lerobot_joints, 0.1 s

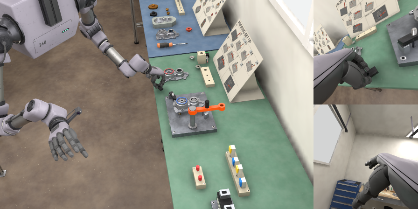R joints 2 25 129 146 50 -109, 569 -331 465, 88 -15 -44, 32 -50 80, 96, tips 15 -12 123, 26 105 124, 5 106 125, -16 106 122, -40 102 103. L joints -35 21 95 -24 -57 97, 206 483 36, 0 0 -100, -31 -95 0, 14, tips 15 -32 124, 22 -62 125, 5 -61 125, -11 -40 58, -27 -38 53. Torso joints 681. Base. Camera 1291 -741 1333, -50 56 -66, 78 62 -7
{"right_j1.pos": 2.1, "right_j2.pos": 25.2, "right_j3.pos": 128.9, "right_j4.pos": 146.2, "right_j5.pos": 50.0, "right_j6.pos": -108.8, "right_grip.pos": 100, "right_thumb_x.pos": 15.0, "right_thumb_y.pos": -12.1, "right_thumb_z.pos": 123.1, "right_index_x.pos": 25.9, "right_index_y.pos": 105.4, "right_index_z.pos": 124.4, "right_middle_x.pos": 5.0, "right_middle_y.pos": 106.3, "right_middle_z.pos": 125.3, "right_ring_x.pos": -16.1, "right_ring_y.pos": 106.2, "right_ring_z.pos": 121.7, "right_little_x.pos": -39.7, "right_little_y.pos": 102.0, "right_little_z.pos": 103.2, "left_j1.pos": -34.7, "left_j2.pos": 20.6, "left_j3.pos": 95.5, "left_j4.pos": -23.9, "left_j5.pos": -57.4, "left_j6.pos": 97.2, "left_grip.pos": 15, "left_thumb_x.pos": 14.9, "left_thumb_y.pos": -32.2, "left_thumb_z.pos": 124.0, "left_index_x.pos": 21.8, "left_index_y.pos": -61.7, "left_index_z.pos": 125.4, "left_middle_x.pos": 5.0, "left_middle_y.pos": -61.4, "left_middle_z.pos": 125.0, "left_ring_x.pos": -11.5, "left_ring_y.pos": -40.2, "left_ring_z.pos": 58.1, "left_little_x.pos": -27.3, "left_little_y.pos": -38.4, "left_little_z.pos": 52.8, "t1.pos": 681.0, "forward.pos": 0.0, "left.pos": 0.0, "turn_left.pos": 0.0}

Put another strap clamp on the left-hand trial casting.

{"right_j1.pos": 2.2, "right_j2.pos": 25.1, "right_j3.pos": 128.9, "right_j4.pos": 146.2, "right_j5.pos": 49.9, "right_j6.pos": -108.8, "right_grip.pos": 100, "right_thumb_x.pos": 15.0, "right_thumb_y.pos": -12.0, "right_thumb_z.pos": 123.1, "right_index_x.pos": 25.9, "right_index_y.pos": 105.4, "right_index_z.pos": 124.4, "right_middle_x.pos": 5.0, "right_middle_y.pos": 106.3, "right_middle_z.pos": 125.3, "right_ring_x.pos": -16.1, "right_ring_y.pos": 106.2, "right_ring_z.pos": 121.8, "right_little_x.pos": -39.7, "right_little_y.pos": 102.0, "right_little_z.pos": 103.2, "left_j1.pos": -31.8, "left_j2.pos": 22.1, "left_j3.pos": 100.7, "left_j4.pos": -21.1, "left_j5.pos": -65.5, "left_j6.pos": 94.5, "left_grip.pos": 0, "left_thumb_x.pos": 17.8, "left_thumb_y.pos": -55.7, "left_thumb_z.pos": 115.4, "left_index_x.pos": 20.8, "left_index_y.pos": -49.1, "left_index_z.pos": 121.2, "left_middle_x.pos": 5.0, "left_middle_y.pos": -49.9, "left_middle_z.pos": 119.9, "left_ring_x.pos": -11.5, "left_ring_y.pos": -41.0, "left_ring_z.pos": 56.9, "left_little_x.pos": -27.2, "left_little_y.pos": -38.6, "left_little_z.pos": 51.8, "t1.pos": 681.0, "forward.pos": 0.0, "left.pos": 0.1, "turn_left.pos": 0.0}
